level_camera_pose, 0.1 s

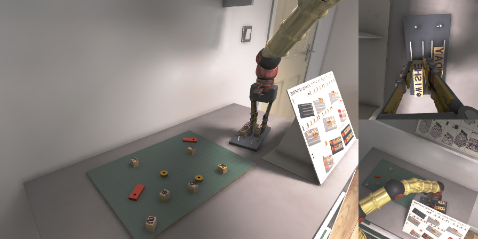R 325 391 802, 1 100 0, -83 1 56, 23. Base. Camera 445, 0 40 91, 100 1 0
R581598451501600500417501556023 B500500500

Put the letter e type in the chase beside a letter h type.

R581599450501600500417500556020
